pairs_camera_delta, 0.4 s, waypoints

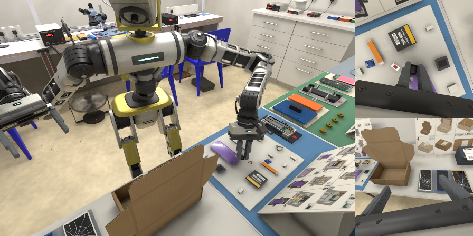R -351 56 507, 65 75 -11, -62 44 -65, 110. L 238 138 714, 0 95 32, -100 -1 1, 16. Base. Camera 609, 0 -79 -62

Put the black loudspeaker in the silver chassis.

R: position x=+0 y=+0 z=+0 | L: position x=+103 y=-84 z=+91 rotation rx=+0.1 ry=-14.6 rz=-11.2 grip=-2 | base forward=+0 left=+0 turn_left=+0.0
